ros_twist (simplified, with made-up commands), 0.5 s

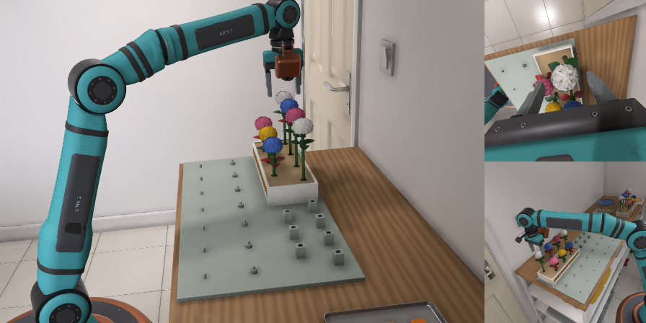R 720 333 229, 0 0 -100, 100 6 0, 75. Camera 572 -1054 595, 1 92 -39, 100 -3 -7

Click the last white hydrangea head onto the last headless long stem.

twist: {linear: {x: -0.077, y: -0.163, z: 0.130}, angular: {x: 0.00, y: 0.00, z: 0.00}}
gripper: {position: 0.075}
